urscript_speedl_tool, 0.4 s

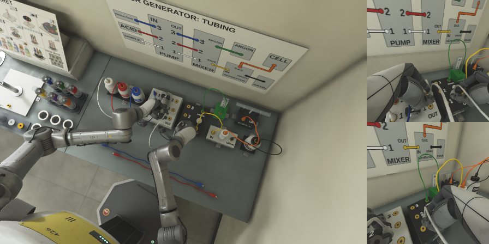R -1 1109 260, -19 82 54, 94 -1 35, 0, tips 17 38 134, 17 61 136, 7 49 68, -11 47 60. L -86 1079 295, 55 81 -20, -35 1 -94, 0, tips 17 -39 134, 17 -61 136, 7 -48 67, -11 -47 60. Base. Camera 1231, 0 97 23, 100 0 0

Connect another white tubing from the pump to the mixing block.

speedl(in_tool([-0.027, -0.002, 0.088, -0.05, -0.01, 0.08]), a=5) # right
rq_move(255) # right
set_thumb([-0.007, -0.005, 0.005]) # right
set_index([0.003, -0.004, 0.000]) # right
set_middle([0.000, 0.000, 0.000]) # right
set_ring([0.000, 0.000, 0.000]) # right
speedl(in_tool([-0.054, -0.023, 0.099, -0.02, 0.02, -0.02]), a=5) # left
rq_move(255) # left
set_thumb([-0.005, 0.000, 0.000]) # left
set_index([-0.001, 0.003, 0.000]) # left
set_middle([0.000, 0.000, 0.000]) # left
set_ring([0.000, 0.000, 0.000]) # left
set_base([0.000, 0.000, 0.000])
